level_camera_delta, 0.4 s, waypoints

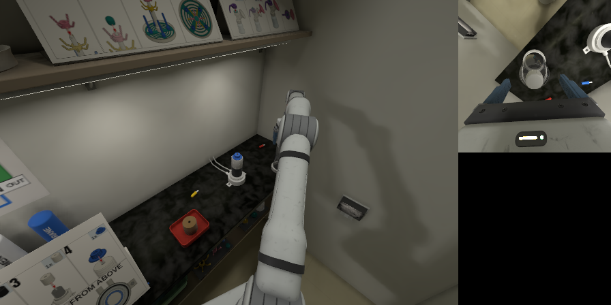R 285 537 785, 0 100 1, -100 0 -10, 104. Base. Camera 726, 0 61 79, 100 0 0

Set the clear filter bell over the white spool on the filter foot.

R500523500500483500500 B500500500
